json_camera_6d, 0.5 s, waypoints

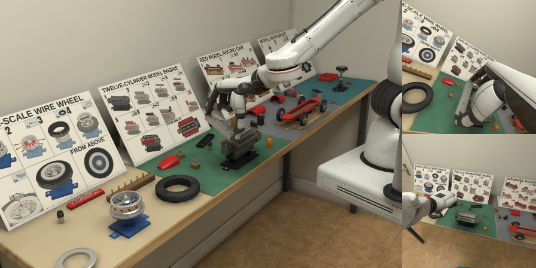R 66 -32 1265, -20 82 53, -59 -53 60, 81, tips 21 -1 177, 21 137 178, 9 64 89, -14 61 80, -31 59 72. Base. Camera 641, -5 -92 -38
{"arm": {"position": [0.066, -0.032, 1.265], "rotation": [-0.782, 0.194, -0.592, -0.591, -0.534, 0.605], "gripper": 0.081, "thumb": [0.021, -0.001, 0.177], "index": [0.021, 0.137, 0.178], "middle": [0.009, 0.064, 0.089], "ring": [-0.014, 0.061, 0.080], "little": [-0.031, 0.059, 0.072]}, "base": [0.000, 0.000, 0.000]}

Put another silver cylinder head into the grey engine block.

{"arm": {"position": [0.122, -0.042, 1.304], "rotation": [-0.963, -0.170, -0.207, -0.061, -0.614, 0.787], "gripper": 0.066, "thumb": [0.022, 0.025, 0.177], "index": [0.022, 0.111, 0.181], "middle": [0.009, 0.064, 0.089], "ring": [-0.014, 0.061, 0.079], "little": [-0.031, 0.059, 0.072]}, "base": [0.000, 0.000, 0.000]}
